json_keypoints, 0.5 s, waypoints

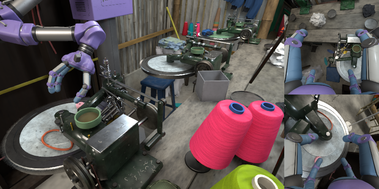R 275 -521 896, -7 -64 -76, -100 6 3, 115, tips 0 -72 179, 63 0 179, 0 63 178, -63 0 179. L 474 416 1282, 54 20 -82, 62 -75 23, 195, tips 0 110 179, 110 0 179, 0 -110 179, -110 0 179. Camera 895 -852 1260, -50 70 -52, 82 57 -3
{"right": {"points": [283.4, -443.8, 987.2, 342.6, -525.3, 893.5, 208.3, -516.8, 897.9], "thumb": [0.0, -71.6, 178.6], "index": [62.5, 0.0, 178.6], "middle": [0.0, 62.7, 178.5], "ring": [-63.1, -0.1, 178.5]}, "left": {"points": [409.0, 392.8, 1380.6, 540.5, 335.7, 1306.9, 406.8, 497.3, 1257.9], "thumb": [0.0, 109.8, 178.8], "index": [109.9, 0.0, 178.8], "middle": [0.0, -109.9, 178.8], "ring": [-109.9, 0.0, 178.8]}}

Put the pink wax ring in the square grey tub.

{"right": {"points": [279.0, -431.4, 978.1, 308.0, -483.8, 862.3, 210.9, -498.0, 889.2], "thumb": [0.0, -53.3, 178.7], "index": [49.4, 0.0, 178.6], "middle": [0.0, 49.9, 178.5], "ring": [-50.0, -0.1, 178.6]}, "left": {"points": [409.0, 393.1, 1380.6, 540.6, 335.9, 1306.9, 406.8, 497.4, 1257.7]}}
